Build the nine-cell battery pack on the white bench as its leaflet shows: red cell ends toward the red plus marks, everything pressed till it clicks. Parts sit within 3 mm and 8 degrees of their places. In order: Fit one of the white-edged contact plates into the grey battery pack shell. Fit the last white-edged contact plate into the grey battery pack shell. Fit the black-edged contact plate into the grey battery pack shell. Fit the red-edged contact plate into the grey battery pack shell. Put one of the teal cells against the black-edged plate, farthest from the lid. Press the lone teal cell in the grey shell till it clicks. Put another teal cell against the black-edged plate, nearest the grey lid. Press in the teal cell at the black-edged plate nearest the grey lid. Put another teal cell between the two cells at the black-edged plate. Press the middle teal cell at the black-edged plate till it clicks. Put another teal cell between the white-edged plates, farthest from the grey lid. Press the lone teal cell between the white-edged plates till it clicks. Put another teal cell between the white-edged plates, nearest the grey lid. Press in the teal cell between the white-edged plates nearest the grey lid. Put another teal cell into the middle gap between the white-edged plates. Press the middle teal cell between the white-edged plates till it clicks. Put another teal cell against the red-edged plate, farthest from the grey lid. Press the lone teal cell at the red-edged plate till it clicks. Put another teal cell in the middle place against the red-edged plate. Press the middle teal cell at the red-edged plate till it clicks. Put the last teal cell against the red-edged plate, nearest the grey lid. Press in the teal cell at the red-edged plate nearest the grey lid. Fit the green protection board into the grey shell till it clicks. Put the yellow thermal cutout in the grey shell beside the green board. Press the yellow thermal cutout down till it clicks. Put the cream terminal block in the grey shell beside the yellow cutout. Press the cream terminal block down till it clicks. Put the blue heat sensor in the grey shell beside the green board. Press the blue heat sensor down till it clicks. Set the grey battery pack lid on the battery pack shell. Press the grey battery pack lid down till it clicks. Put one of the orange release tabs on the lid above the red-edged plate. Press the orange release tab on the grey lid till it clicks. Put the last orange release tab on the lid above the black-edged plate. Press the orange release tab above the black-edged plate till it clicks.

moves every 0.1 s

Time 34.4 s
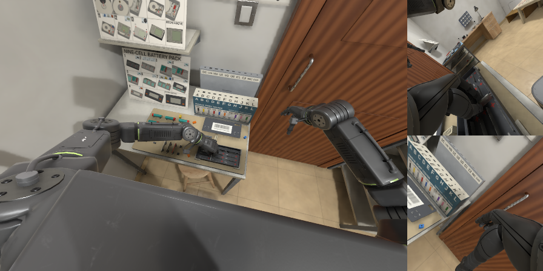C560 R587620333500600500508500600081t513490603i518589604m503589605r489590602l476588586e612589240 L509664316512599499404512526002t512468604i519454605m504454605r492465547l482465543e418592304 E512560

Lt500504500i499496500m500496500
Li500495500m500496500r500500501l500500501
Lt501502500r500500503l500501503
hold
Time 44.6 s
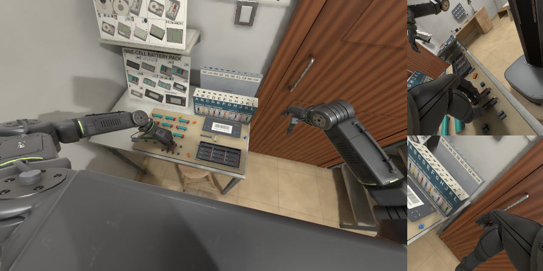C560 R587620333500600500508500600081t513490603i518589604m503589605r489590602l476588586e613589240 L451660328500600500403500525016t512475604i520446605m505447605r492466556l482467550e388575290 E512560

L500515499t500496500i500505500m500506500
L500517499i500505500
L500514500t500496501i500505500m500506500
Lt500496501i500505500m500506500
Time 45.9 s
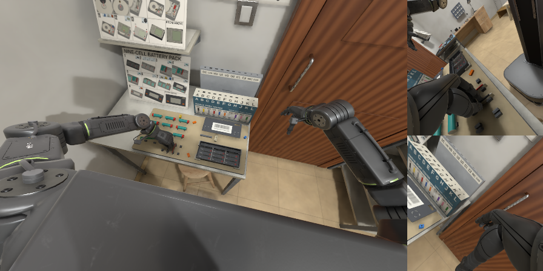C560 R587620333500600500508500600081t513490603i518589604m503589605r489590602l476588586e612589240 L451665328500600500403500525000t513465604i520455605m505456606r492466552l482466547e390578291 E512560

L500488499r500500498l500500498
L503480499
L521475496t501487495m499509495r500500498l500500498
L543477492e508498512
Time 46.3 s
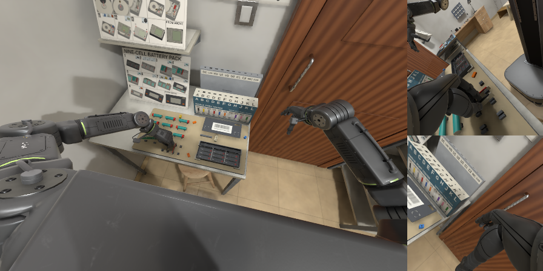C560 R587620333500600500508500600081t513490603i518589604m503589605r489590602l476588586e613589240 L451662328500600500403500525000t513466604i520455605m505456606r492467550l482466545e389576291 E512560

L566484489e520506522
L581491487r500499499l500499499e532513529
L585495486
L580498487
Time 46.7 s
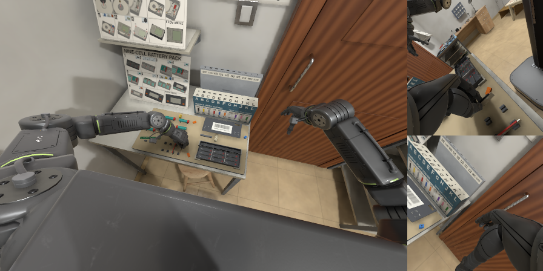C560 R587620333500600500508500600081t513490603i518589604m503589605r489590602l476588586e613589240 L474657324499600500403499525000t513466604i520455605m505456605r492466548l482465544e397579298 E512560

L563501489
L544505491m499507496r500499499
L525505494
hold
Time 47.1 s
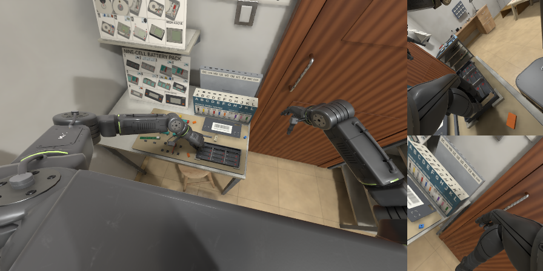C560 R587620333500600500508500600081t513490603i518589604m503589605r489590602l476588586e612589240 L491658321499600500403499525000t512466604i520455605m505456605r492465548l482465543e407584303 E512560

hold
hold
hold
L498504500499504494500
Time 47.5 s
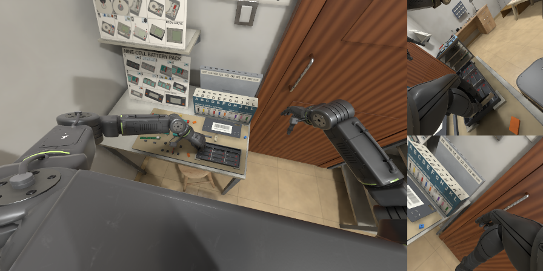C560 R587620333500600500508500600081t513490603i518589604m503589605r489590602l476588586e612589240 L492659321500600500403500525000t512466604i520455605m504456605r492465547l482465543e408584304 E512560

L498508500498507490500
L497509500498507490500
L498507500
L499504499
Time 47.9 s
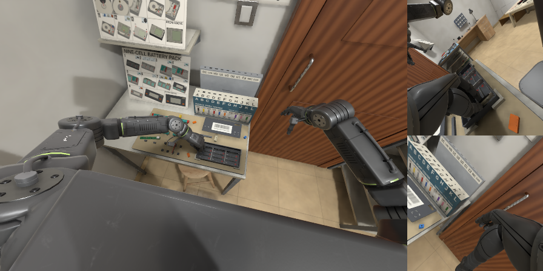C560 R587620333500600500508500600081t513490603i518589604m503589605r489590602l476588586e612589240 L492661321508600498405509531000t512466604i520455605m504456605r492465547l482465543e408587302 E512560

hold
hold
hold
hold
Lt500493498i499504499m500504499
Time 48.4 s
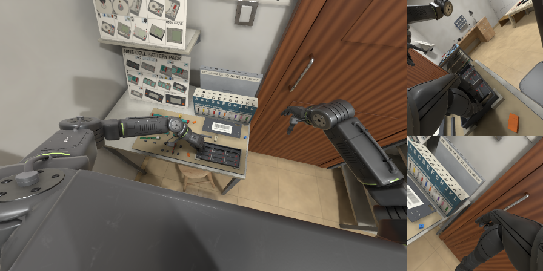C560 R587620333500600500508500600081t513490603i518589604m503589605r489590602l476588586e612589240 L492662321509600497406509532000t512466604i520455605m504456605r492465547l482465543e408587302 E512560

L500501499t499500500i500501500m500501500
Lt500501500i500499500m500499500
Lt500501499i500498499m500498499
Lt500501499i500497499m500498499
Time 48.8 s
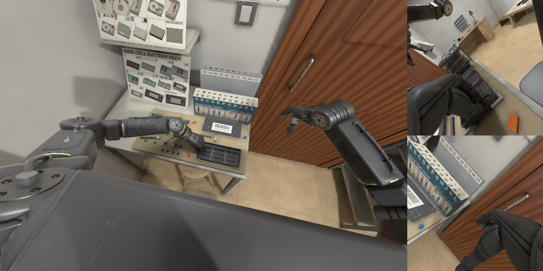C560 R587620333500600500508500600081t513490603i518589604m503589605r489590602l476588586e612589240 L492662321509600497406509532000t512468604i520454605m505455606r492465547l482465543e408588302 E512560

Lt500502500i500497500m500497500
Lt500504500i500496500m500496500
Lm500496500r500500501l500501503
Li500498500m500497500
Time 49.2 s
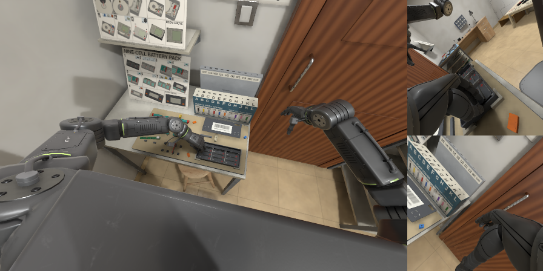C560 R587620333500600500508500600081t513490603i518589604m503589605r489590602l476588586e612589240 L492662321509600497406509532008t512471604i520450605m505451605r492465548l482466544e408588301 E512560

Li500499501r500501505
L499498499t501503501i500497501m501497500r500501504
L495490500500500501500l500500501
L488482501r500500502l500500501
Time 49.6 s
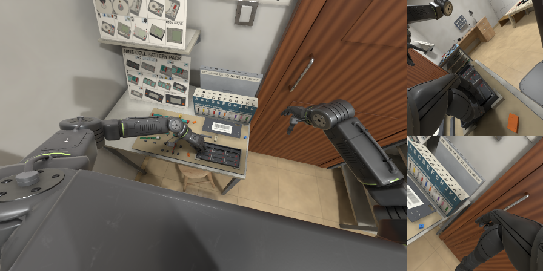C560 R587620333500600500508500600081t513490603i518589604m503589605r489590602l476588586e612589240 L492661321509600497406509532014t513474605i520447606m505447605r492466552l482466546e408587301 E512560

L466482504501498503500m500499500l500500501e475480494
L442488507501496504500t500501500r500500503l501501503e464476485
L423494509502495506500e459474478
L418499509501495506500e461475475
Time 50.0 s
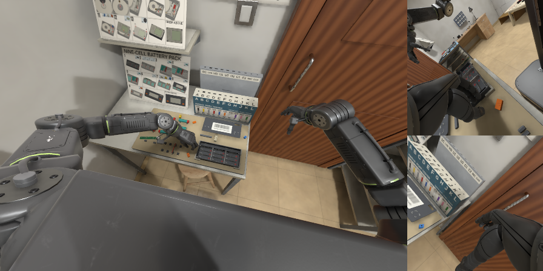C560 R587620333500600500508500600081t513490603i518589604m503589605r489590602l476588586e612589240 L477657323505600499404505529016t513475605i520446606m505447605r492466555l482467549e398580298 E512560

L431504507501496505500
L451509505501497504500
L472510503
hold
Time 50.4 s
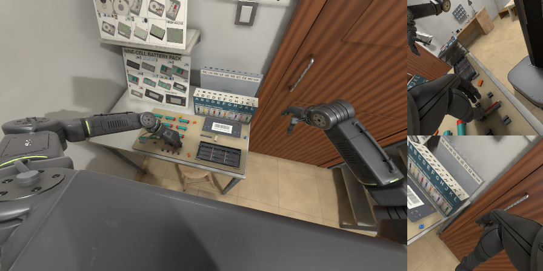C560 R587620333500600500508500600081t513490603i518589604m503589605r489590602l476588586e613589240 L460659326501600500403501525016t513475605i520446606m505446605r492466555l482467550e391576293 E512560

L495502500500500501500
hold
hold
hold
L501508499t500496500i500504500m500503500
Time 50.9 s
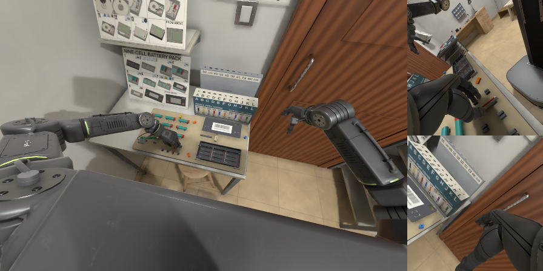C560 R587620333500600500508500600081t513490603i518589604m503589605r489590602l476588586e613589240 L458660326500600500403500525016t513475605i520446606m505446605r492466555l482467550e390576292 E512560

L501515499t500494500i500506500m500505500
L501517499t500494500i500506500m500505500
L500514499t500494500i500506500m500505500
Lt500495500i500506500m500505500
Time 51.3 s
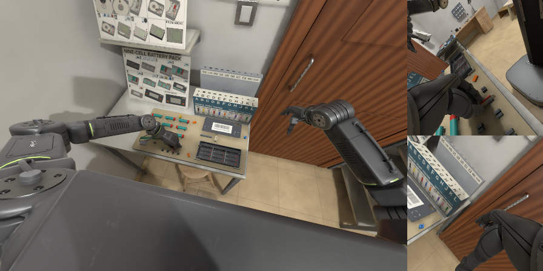C560 R587620333500600500508500600081t513490603i518589604m503589605r489590602l476588586e613589240 L458664326500600500403500525003t513469605i520453606m505452605r492466555l482467550e392579293 E512560

Lt500495500i500505500m500505500
Lt500497499i500503499m500501500
Lt501491497i499505498m500502498r500500499l500500499
Lt501486494i498508497m499505497r500500497l500500498
